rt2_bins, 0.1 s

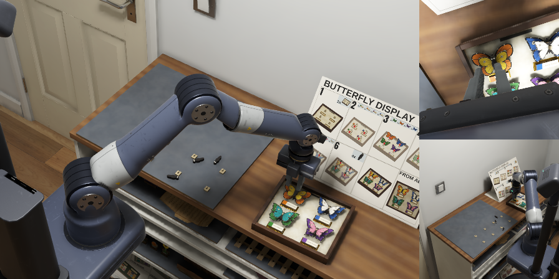R 494 -379 72, 1 0 -100, 5 -100 0, 22. Base. Camera -619 -777 1443, 59 37 -72, 55 -83 3

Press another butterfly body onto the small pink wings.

0 128 143 131 128 128 125 205 128 128 128
